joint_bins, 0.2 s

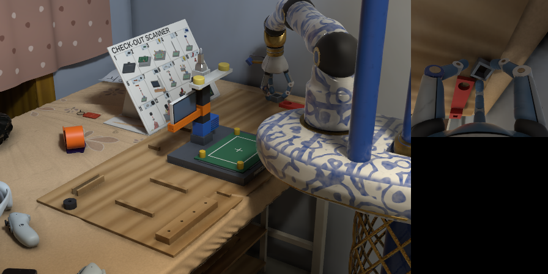R joints 49 81 -6 36 4 60 54, 465 -521 37, 0 -8 -100, -27 -96 8, 47, tips 0 -32 146, 27 16 147, -27 16 146. Torso joints 571. Base. Camera -429 1369 829, 48 -77 -42, -85 -53 -1

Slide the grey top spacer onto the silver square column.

128 132 128 124 128 128 128 55 128 135 128 122 124 128 134 124 128 128 128 128 128
